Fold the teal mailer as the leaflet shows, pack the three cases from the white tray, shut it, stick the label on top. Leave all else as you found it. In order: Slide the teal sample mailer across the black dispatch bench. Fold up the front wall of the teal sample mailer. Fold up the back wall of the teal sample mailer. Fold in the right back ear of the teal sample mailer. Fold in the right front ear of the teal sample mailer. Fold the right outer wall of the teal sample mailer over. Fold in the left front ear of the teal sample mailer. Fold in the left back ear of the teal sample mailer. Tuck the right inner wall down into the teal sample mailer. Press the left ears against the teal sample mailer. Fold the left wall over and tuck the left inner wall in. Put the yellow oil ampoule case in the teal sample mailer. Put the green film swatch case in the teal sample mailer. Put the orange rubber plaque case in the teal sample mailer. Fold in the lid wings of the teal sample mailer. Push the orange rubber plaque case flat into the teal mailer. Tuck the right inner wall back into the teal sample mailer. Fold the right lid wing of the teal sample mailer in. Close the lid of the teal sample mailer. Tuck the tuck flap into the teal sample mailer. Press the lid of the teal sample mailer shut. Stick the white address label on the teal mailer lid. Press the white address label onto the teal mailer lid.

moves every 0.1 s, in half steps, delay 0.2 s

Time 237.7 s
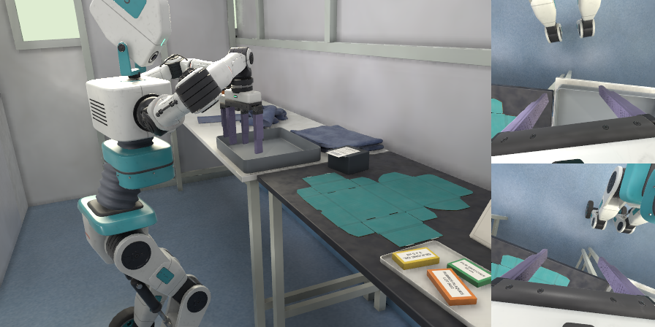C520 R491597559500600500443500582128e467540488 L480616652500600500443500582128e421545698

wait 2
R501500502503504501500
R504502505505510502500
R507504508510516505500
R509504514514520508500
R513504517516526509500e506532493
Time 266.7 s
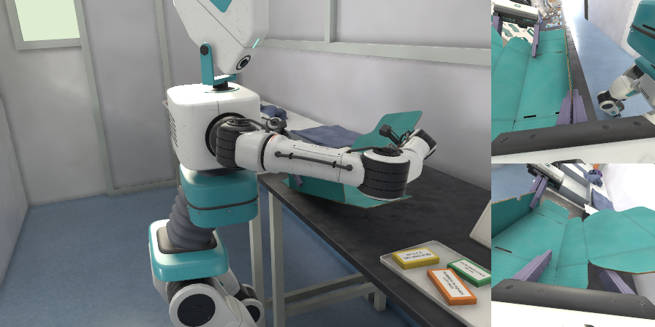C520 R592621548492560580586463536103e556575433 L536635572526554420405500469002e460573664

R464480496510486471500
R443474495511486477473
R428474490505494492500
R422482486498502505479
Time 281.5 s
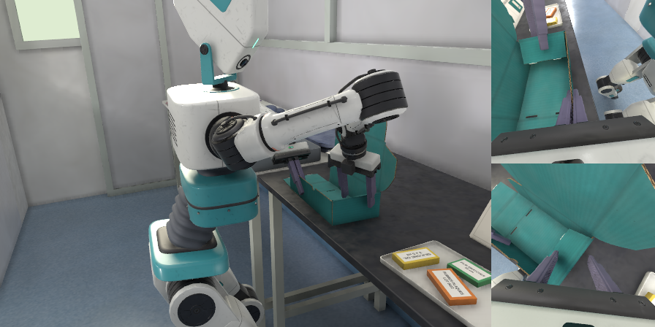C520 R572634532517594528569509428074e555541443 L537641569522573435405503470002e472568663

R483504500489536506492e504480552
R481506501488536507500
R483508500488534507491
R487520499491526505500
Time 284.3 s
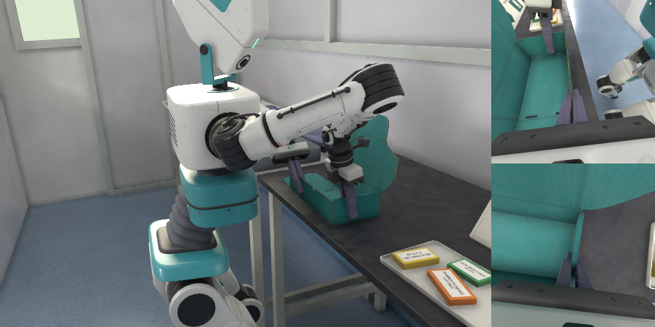C520 R567644529520598507531500405009e560540460 L537641569523573435405503470002e472568663

hold
hold
R499526496
R499516496
R499506496500498500518
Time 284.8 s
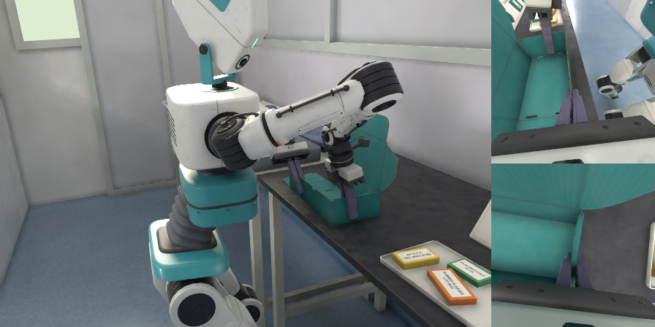C520 R567644529520598507531500405009e559539461 L537641569523573435405503470002e472568663

R499504496
hold
hold
R502500499500500500500
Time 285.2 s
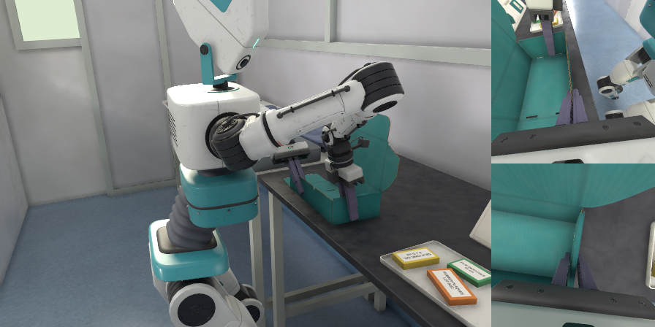C520 R567645528520598506531500405027e559539461 L537641569523572435405503470002e472568663

hold
hold
R501500502
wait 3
R500500500500500500474
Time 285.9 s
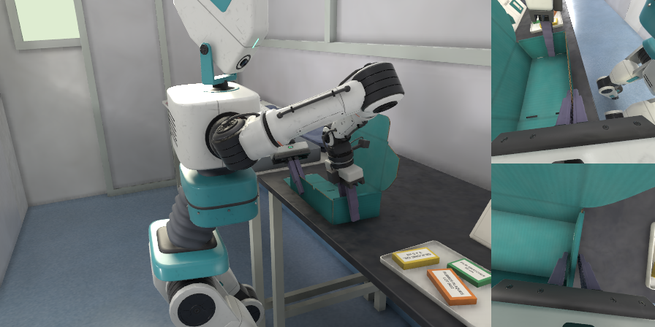C520 R567645528520598507531500405027e559539460 L537641569523572435405503470002e472568663

hold
hold
hold
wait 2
R503500484 L500502483
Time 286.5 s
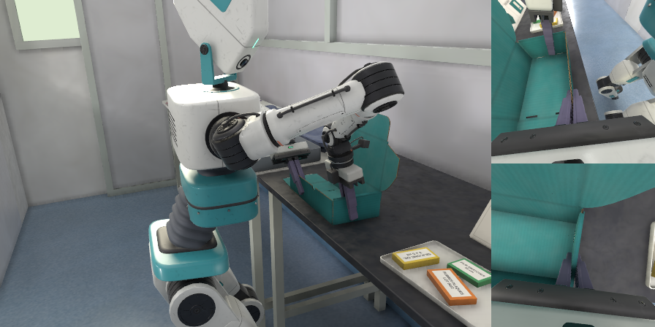C520 R567645528520598506531500405009e559539461 L537641569523572435405503470002e472568663

R505500456500496500500e496516442 L501502455498498501500
R506500436501494502500e490526414 L500502432499496503500
R506500430501494502500e484534404 L500502425499496503500
R506500430501494502500e477532408 L498502426499496503500
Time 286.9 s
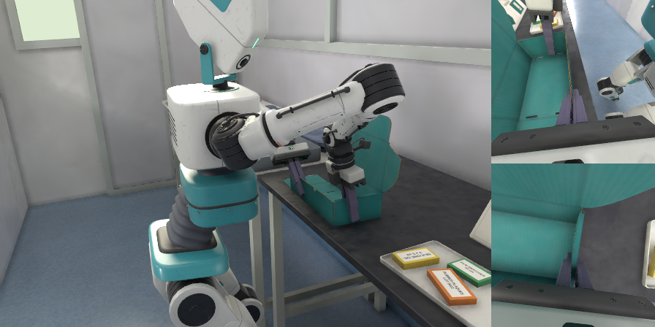C520 R567645526520598506531499405009e559540456 L537641566523572435405503469002e476567662

R506500430500494500500e471534409 L498502426498496501500
R505500445e474536422 L500502442498498501528
R503500473e486524461 L499502473
Re496506489
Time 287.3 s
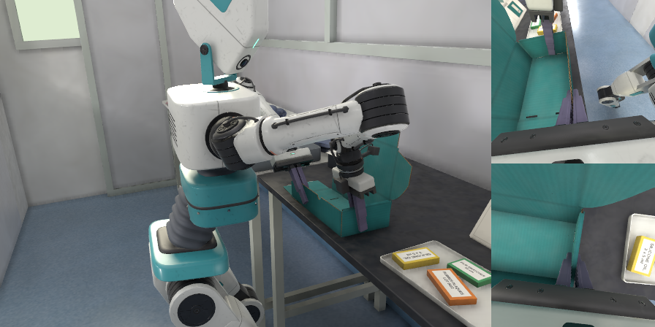C520 R569645509520598507535500406009e554547436 L538641548526572436406503466002e491568656

R500500500501498502500 L498500501
hold
hold
L496498523501500502500
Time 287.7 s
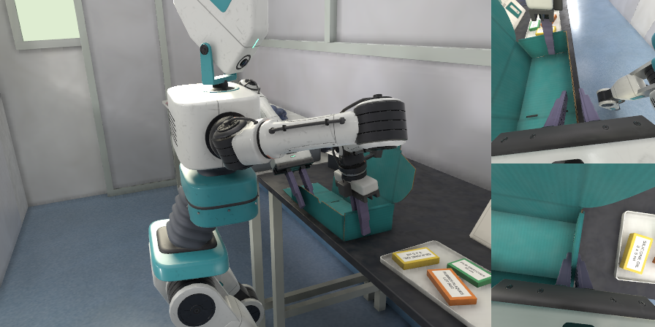C520 R569645506519598507536500407009e552550431 L537641545526572436406503465029e494569655

L489494564503498503500
L484488591503498503500
L483486600503498503500
L503490578501500504500
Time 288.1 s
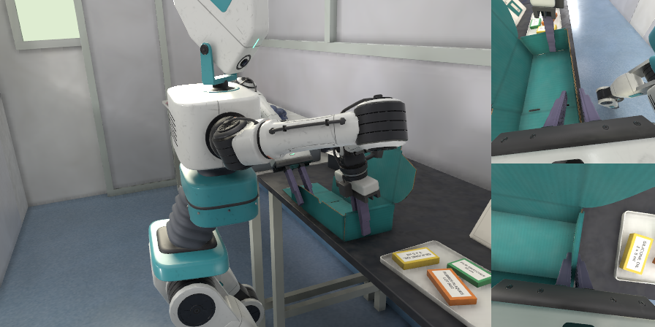C520 R569645505519598507536500407009e552550431 L537641551525573437406502465030e488566658

L533494539
L558498506
R498500501 L564498483e565490480
L555498465e573486473
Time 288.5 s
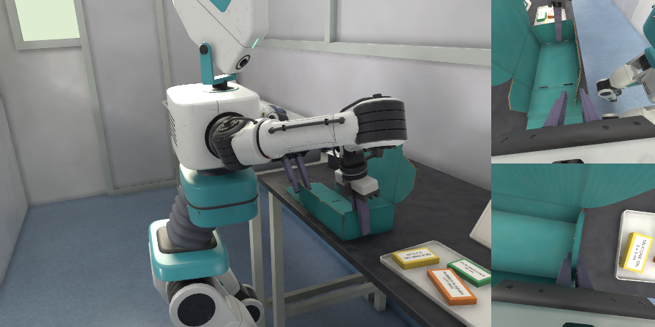C520 R569645506519598507534500406009e553550431 L536638566525574437407500464031e474565663

L543498450
L525500440
L506500434
L488500438
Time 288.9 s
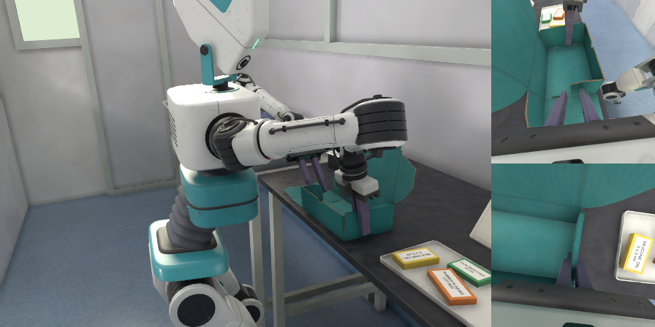C520 R569645505519598507536500407009e552551431 L549638560523574437406500465030e489563657

L474500452
L486500490497498499497e500490500
L515498546e464502524
L520498582488500496481
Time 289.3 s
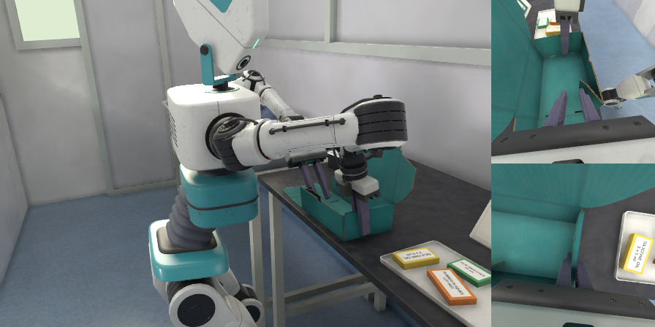C520 R569645506519598507536500407009e552550431 L548638547524574438407500464030e499560651

Re499502498 L501496589476502492500e379574559
L495498591472500489477
L514500595478500491500
L533500596485500493495
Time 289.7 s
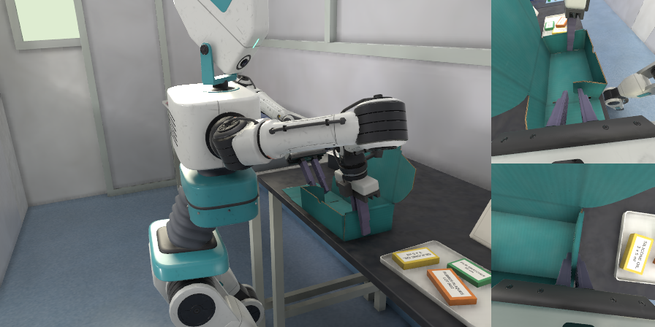C520 R569645506519598507536500407009e553550431 L550637561526567431407500464013e484568660

L542500596487502494500
L550502584490502495500
L569506560
L571506514497500499500
